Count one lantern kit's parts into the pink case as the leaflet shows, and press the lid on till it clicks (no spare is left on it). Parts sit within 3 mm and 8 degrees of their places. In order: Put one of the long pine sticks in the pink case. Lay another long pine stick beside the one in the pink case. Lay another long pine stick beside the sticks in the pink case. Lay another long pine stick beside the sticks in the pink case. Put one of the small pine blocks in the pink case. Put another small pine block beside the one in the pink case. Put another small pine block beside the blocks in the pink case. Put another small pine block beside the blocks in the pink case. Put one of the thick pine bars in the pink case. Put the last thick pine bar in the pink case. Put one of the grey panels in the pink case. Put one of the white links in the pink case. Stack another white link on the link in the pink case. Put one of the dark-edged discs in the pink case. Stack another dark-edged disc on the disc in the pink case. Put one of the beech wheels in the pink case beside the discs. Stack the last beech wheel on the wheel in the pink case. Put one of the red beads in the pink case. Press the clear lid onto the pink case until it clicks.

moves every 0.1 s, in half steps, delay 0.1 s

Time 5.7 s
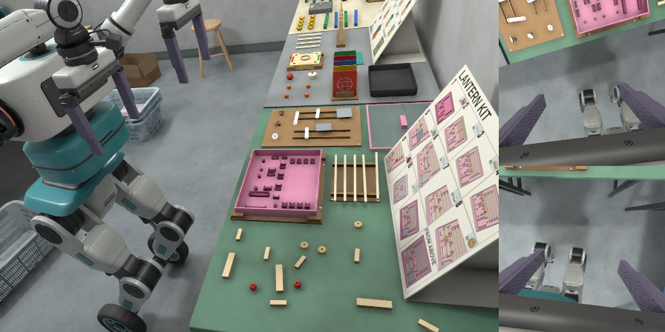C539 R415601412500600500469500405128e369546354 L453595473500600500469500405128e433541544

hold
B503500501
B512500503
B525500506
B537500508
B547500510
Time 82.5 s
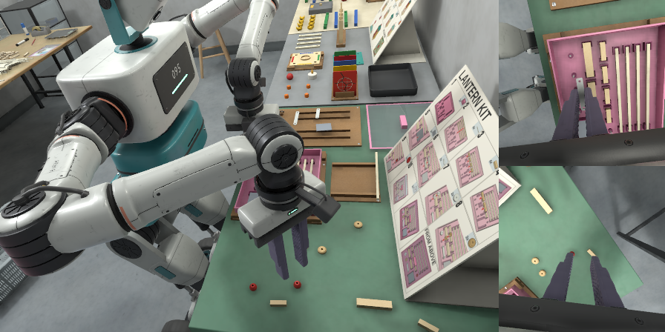C539 R504637341500600500417500444030e433574318 L486654432500600500598500482010e505555497

L483514477
L494508491
hold
hold
hold
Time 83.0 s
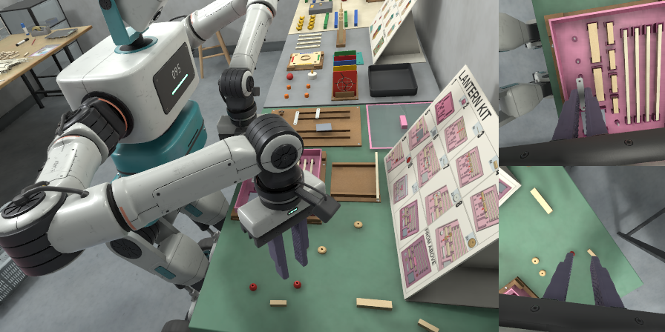C539 R504637341500600500417500444030e433574318 L484656429500600500598500481010e505556494

L500506500
L500512500
L500518500
L500520500
L500518500
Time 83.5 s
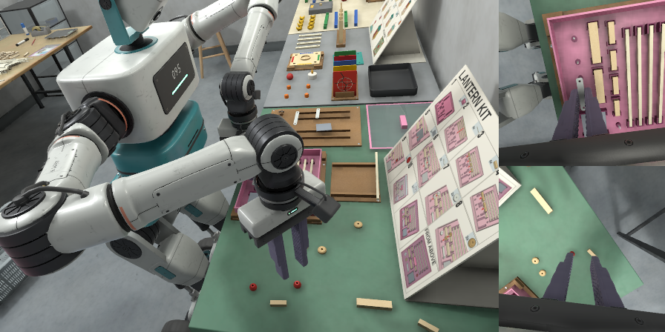C539 R504637341500600500417500444030e433574318 L484659429500600500598500481010e506558492

L500516500500500500505
hold
hold
hold
L502498500
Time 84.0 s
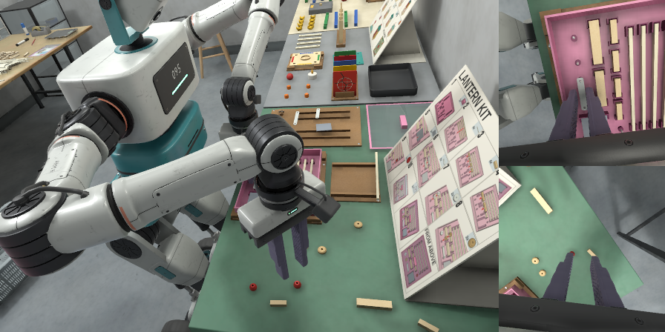C539 R504637341500600500417500444030e433574318 L484661429500600500598500481015e506559492

L502482502
L505464507500500500507
L520458531
L536462558
L550476576
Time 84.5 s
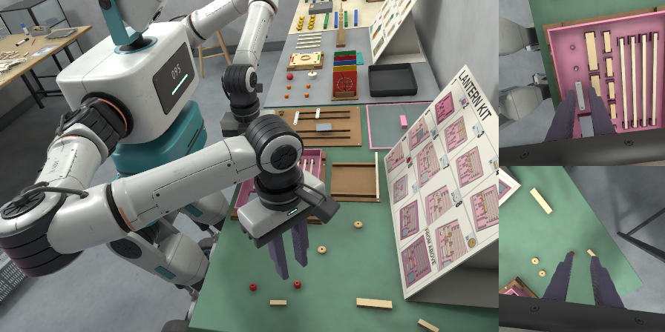C539 R504637341500600500417500444030e433574318 L490652437500600499598500481022e506555502

L555492585
L558500588502502500500e496502595
L558500588e490502592
L556500587e485510591
L556500587e481516589
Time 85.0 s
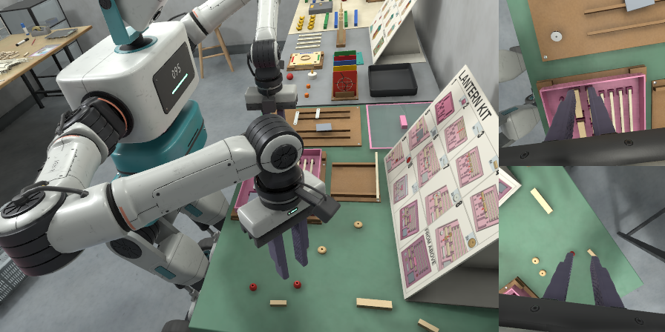C539 R504637341500600500417500444030e433574318 L504652459500600499598500480022e504556529

L558500588e474514587
L558500588e471514579
L558500586e470516573
L558500586e468518565
L558500588502502500500e467520561
